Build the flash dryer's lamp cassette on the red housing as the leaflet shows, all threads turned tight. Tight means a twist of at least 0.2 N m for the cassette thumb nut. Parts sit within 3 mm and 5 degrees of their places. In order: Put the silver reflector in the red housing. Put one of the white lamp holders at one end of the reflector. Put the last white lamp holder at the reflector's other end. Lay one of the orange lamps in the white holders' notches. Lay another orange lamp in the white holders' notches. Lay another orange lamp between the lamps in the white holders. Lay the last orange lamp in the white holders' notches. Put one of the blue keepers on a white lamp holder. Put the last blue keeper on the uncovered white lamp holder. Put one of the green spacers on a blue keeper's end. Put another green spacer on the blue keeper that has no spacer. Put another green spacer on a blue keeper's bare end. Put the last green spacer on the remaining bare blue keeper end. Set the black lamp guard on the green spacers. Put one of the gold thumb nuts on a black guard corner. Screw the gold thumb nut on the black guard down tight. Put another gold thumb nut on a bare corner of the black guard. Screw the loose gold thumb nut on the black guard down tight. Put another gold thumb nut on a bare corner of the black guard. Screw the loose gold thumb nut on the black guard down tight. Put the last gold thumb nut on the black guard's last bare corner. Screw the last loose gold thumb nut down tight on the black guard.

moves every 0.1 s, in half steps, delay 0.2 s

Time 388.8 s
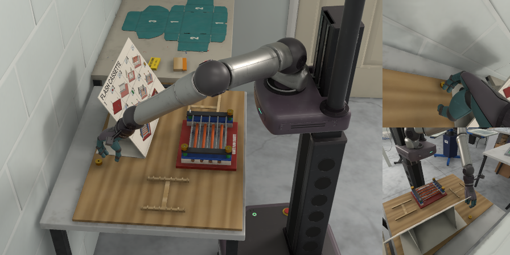C539 R428815592499600501416499555038t515520624i524572625m506573626r490540566l478539559e515709550

R463516548498504501500
R479510531498504501500
hold
hold
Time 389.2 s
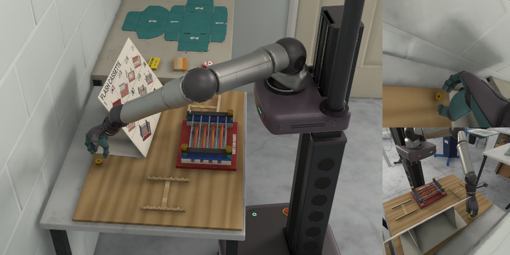C539 R417820602500600500419500558038t515520624i524572625m506573626r490540566l478539559e508718557

R503498503500500500500
R503498503
hold
R501508502t500501500
R501524502500498500500
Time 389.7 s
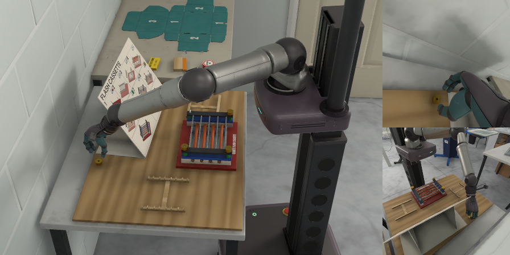C539 R416821603500600500419500559038t515520624i524572625m506573626r490540566l478539559e507719559

R501538502
R501546502
R501546502
R501540502
